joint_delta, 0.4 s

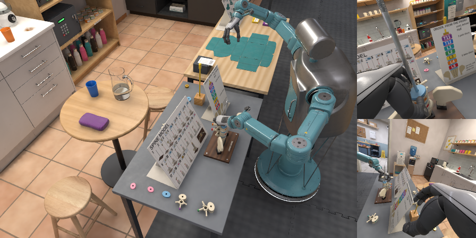R joints 114 73 -75 90 128 -79 -3, 489 -312 1116, -21 43 -88, 82 57 9, 58, tips 15 10 124, 24 83 125, 6 84 125. L joints 95 66 -92 112 83 -39 40, 524 196 892, -12 -42 -90, -96 28 0, 22, tips 17 -21 106, 17 -73 108, 6 -44 67. Torso joints 219. Base. Camera 611 1242 1988, 11 -69 -71, -99 -12 -4

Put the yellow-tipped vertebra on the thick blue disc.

R438489484478474551451501t499500500i500500500m500499500 L546539559477646418374501t499500500i500500500m500500507 B500500500
